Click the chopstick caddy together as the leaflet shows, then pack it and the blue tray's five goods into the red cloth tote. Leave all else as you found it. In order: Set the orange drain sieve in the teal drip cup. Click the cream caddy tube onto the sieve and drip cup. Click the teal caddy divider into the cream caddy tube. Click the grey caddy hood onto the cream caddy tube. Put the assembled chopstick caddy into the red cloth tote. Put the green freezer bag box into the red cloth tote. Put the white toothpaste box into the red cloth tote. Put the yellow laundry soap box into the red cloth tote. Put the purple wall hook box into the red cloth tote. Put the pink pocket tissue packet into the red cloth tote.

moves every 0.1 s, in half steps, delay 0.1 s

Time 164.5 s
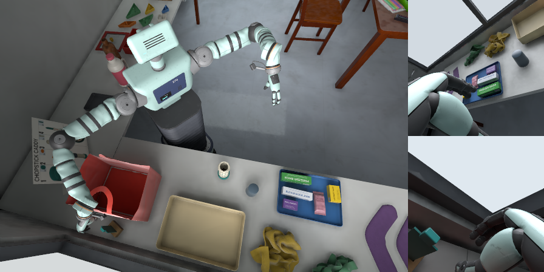C565 R344750253492600506436500423035t513516605i518563605m503563605e336679334 L564697390500600500468500595081t513510603i518411604m503410605e555681481

hold
hold
hold
R501496503
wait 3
R519506488t500505500i500495500m500495500
R537518475500498500500
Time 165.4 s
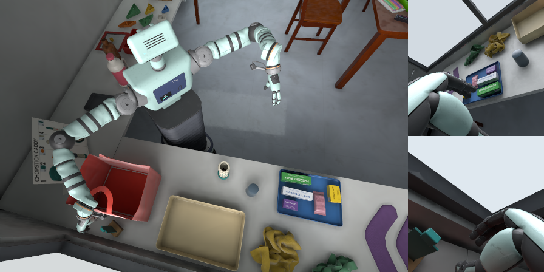C565 R344750253492600506436500423035t513516605i518563605m503563605e336679334 L564697390500600500468500595081t513510603i518411604m503410605e555681481

R540526472502496501500t500505500i500495500m500495500
R535530474t500505500i500495500m500495500
R523532485t500504500i500495500m500495500
R507530498t500504500i500495500m500495500e512516491
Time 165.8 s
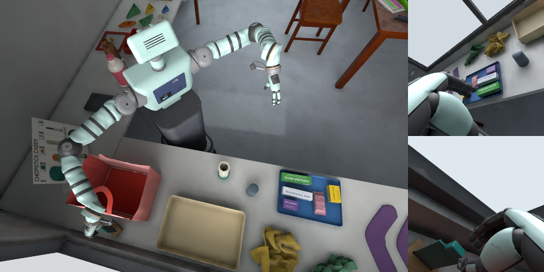C565 R352756247492599507437501422024t513521605i518558605m503558605e342687327 L565697390500600500468500595081t513510603i518411604m503411605e555681481

R499516504t500504500i500495500m500495500e505504498
Rt500504500i500495500m500495500
Rt500505500i500495500m500495500
Rt500505500i500495500m500495500
